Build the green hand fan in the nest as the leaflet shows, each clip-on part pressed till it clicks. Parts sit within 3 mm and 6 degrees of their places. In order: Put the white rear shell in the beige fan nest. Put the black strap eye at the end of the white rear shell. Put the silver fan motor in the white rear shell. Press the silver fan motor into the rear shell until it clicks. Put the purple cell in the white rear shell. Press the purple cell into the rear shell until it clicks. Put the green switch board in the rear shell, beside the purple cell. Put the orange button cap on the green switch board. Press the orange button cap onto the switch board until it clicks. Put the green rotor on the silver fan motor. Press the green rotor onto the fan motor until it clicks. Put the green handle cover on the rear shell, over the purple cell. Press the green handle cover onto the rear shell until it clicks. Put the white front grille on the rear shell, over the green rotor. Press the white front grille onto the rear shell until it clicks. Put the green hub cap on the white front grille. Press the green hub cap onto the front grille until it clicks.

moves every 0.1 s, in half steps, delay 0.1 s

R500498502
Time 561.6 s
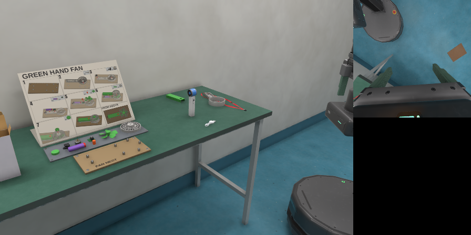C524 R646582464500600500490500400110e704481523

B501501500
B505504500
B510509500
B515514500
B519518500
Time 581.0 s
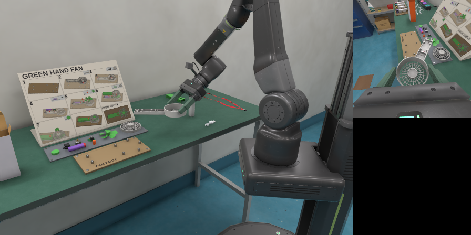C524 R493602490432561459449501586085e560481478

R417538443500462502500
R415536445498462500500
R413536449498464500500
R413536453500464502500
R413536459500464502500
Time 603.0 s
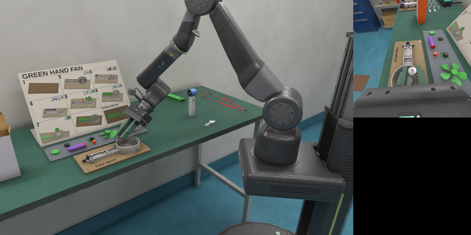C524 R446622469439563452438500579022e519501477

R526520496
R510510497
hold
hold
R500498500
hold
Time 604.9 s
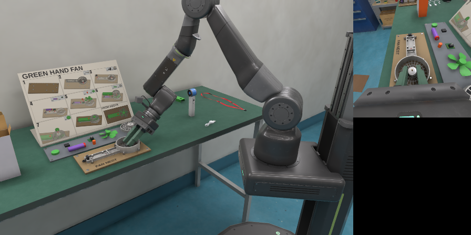C524 R450628468438563453440500580022e517503479

R502500498500500500509
hold
hold
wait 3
R502492500
R502486500
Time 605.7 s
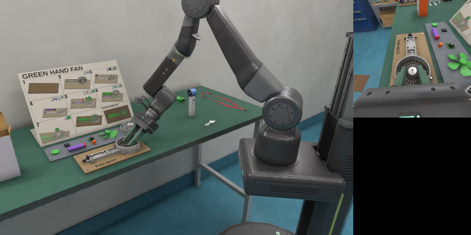C524 R450628468438563453440500580031e518503479

R502486498
R500486498
hold
hold
hold
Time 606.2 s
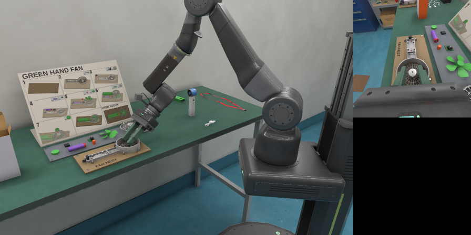C524 R450626468438563453440500580031e519501478

R502498500500500500482
hold
hold
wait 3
R502502498
R502508498
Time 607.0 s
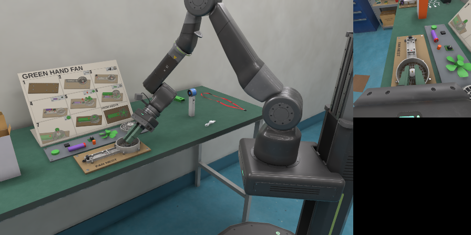C524 R450626468438563453440500580013e519501478

R502516498
R502522500
R502530500
R502536498
R502538496
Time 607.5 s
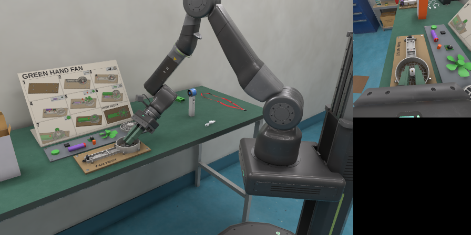C524 R450627469437561453440499580013e518503480

R502540496
hold
hold
R500542496
R500544496
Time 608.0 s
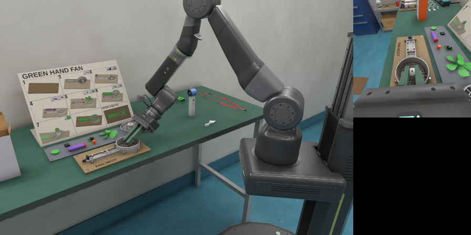C524 R450627469435559452440499580013e517504481

R496502500500500500500
hold
hold
hold
hold
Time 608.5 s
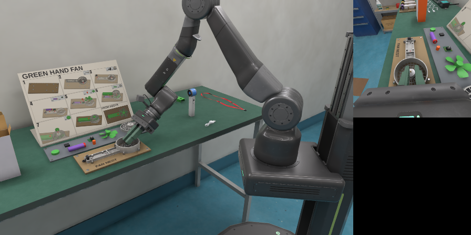C524 R449627469435558451440499580013e518504481

R502502498
R500490498
R494476498502500498518
R474470498
R452474495
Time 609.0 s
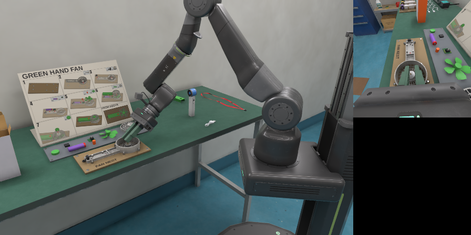C524 R448623469436559452440499580013e519502480

R427486492
R409496491502500498500
R401502490
R401504490502500498500
R401504490
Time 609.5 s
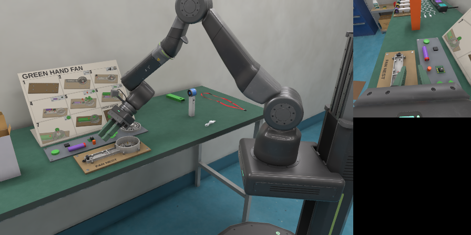C524 R422622467437561452439500579031e509509473

R403504492502502498500
R419504493
R442504493
R470502498
R492502500
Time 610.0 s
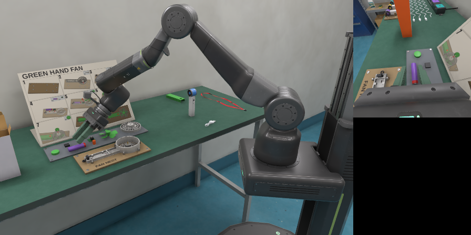C524 R403623465438563453440500580031e501517470

R502502500500500500500
hold
hold
R502500500
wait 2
R502512500500500502500
R500524500
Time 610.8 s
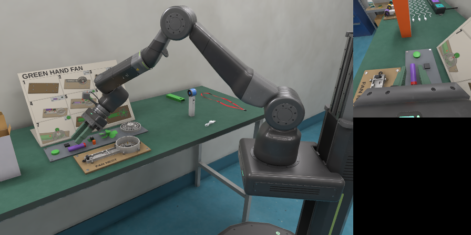C524 R402624465438563453440500580031e500518470

R498526500498500502500
R500520498
R502512500
R502504500
hold
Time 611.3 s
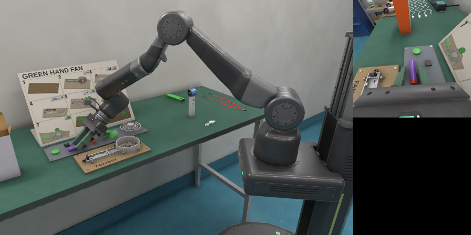C524 R402630465437561452440500580031e498522472

R502498500500500500469
hold
hold
hold
hold
hold
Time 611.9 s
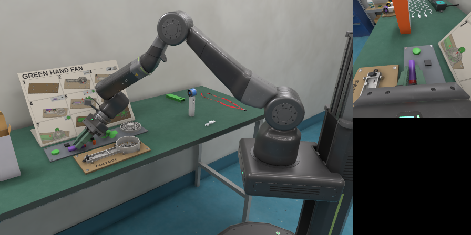C524 R402630465437561452440500580016e498522472

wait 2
R508488496
R515476489
R535470480
R552472471
R564476462
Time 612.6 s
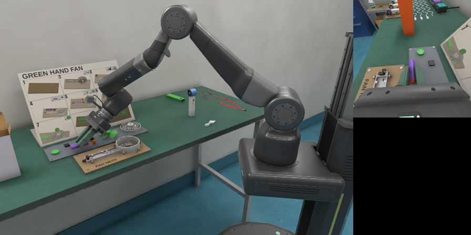C524 R407625462437561453440500580016e501518470

R572484458
R570494458
R562500462
R545508475
R527512486
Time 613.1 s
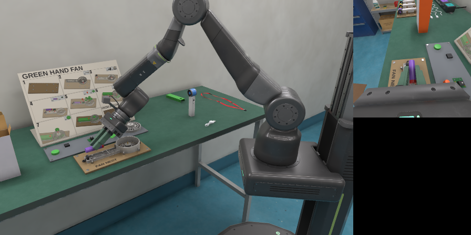C524 R425623451437561453440500580016e510506466

R512510493
R504506498
hold
R502500500
hold
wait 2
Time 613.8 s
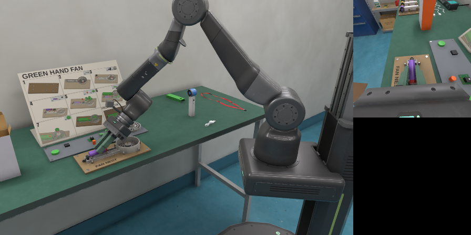C524 R427625450437561452440500580016e509507466

hold
R500500500
R502502500
R502504500
R502508500
R502510500
R502508500
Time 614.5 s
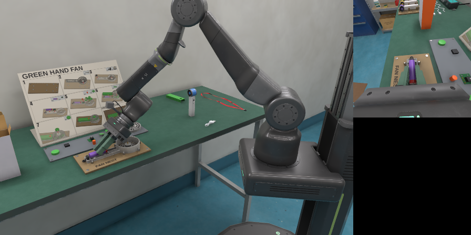C524 R427627451437561452440500580016e508508466

R502506500
hold
R502502500
hold
hold
R502502500502500500510
R502502500502500500509
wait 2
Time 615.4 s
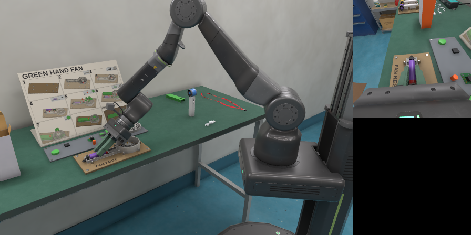C524 R427628451437561452440500580016e507509467

hold
hold
hold
hold
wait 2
R500498502
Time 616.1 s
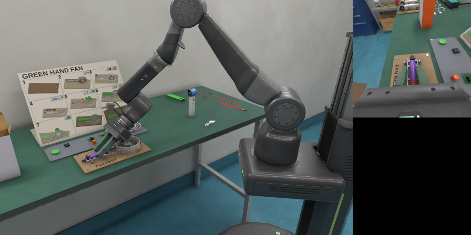C524 R427628450437561452439500580025e507509467

R500492502
R500482500
R502478498500500500500
R502484498
R500492500
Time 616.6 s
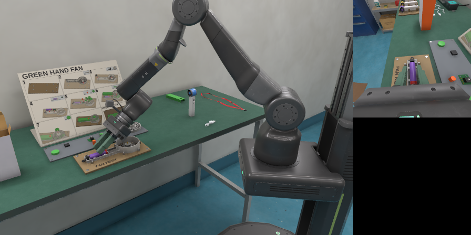C524 R427625450437561452440500580025e509507466

hold
hold
R502498498500500500475
hold
hold
hold
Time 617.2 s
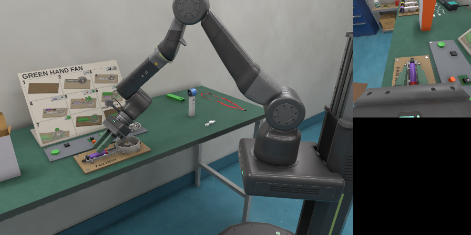C524 R427624450437561452440500580013e510506466

hold
hold
R502502500
R502506500
R502512500
R502516500
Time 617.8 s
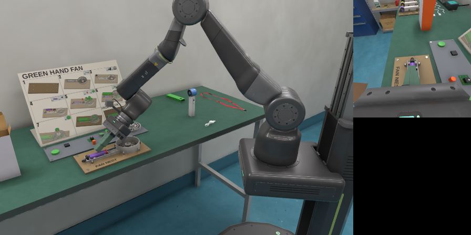C524 R427625450437561452439500580000e509507466

R502522500
R502530500
R502536500
R502542500
R502544500
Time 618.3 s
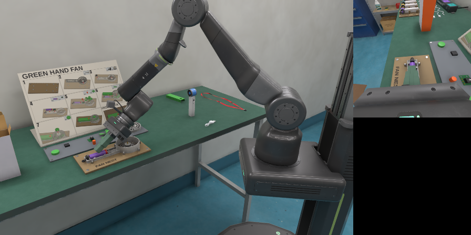C524 R427626450436559451439499579000e508508467

hold
hold
R500526502
R497508510506502492526
R486494531506502492500
